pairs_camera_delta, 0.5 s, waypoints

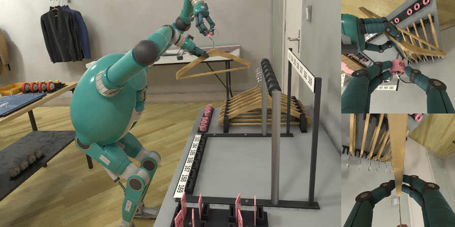R 170 -288 1487, 80 34 49, -40 -29 87, 6, tips 0 -11 144, 12 12 146, -12 12 146. L 186 -400 1467, 31 94 -15, 73 -14 66, 25, tips 0 21 145, 12 -20 146, -12 -21 147. Base. Camera 547, -10 -94 -33

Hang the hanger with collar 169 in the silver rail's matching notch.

R: position x=+0 y=-1 z=+0 rotation rx=+0.0 ry=+0.0 rz=-0.1 grip=-6 thumb thumb_x=+0 thumb_y=+23 thumb_z=-12 index index_x=+0 index_y=-20 index_z=-9 middle middle_x=+0 middle_y=-22 middle_z=-11 | L: position x=-2 y=+13 z=+1 rotation rx=+12.6 ry=+12.5 rz=-27.2 grip=-15 thumb thumb_x=+0 thumb_y=-12 thumb_z=-4 index index_x=+0 index_y=+7 index_z=-2 middle middle_x=+0 middle_y=+10 middle_z=-3 | base forward=+0 left=+0 turn_left=+0.0
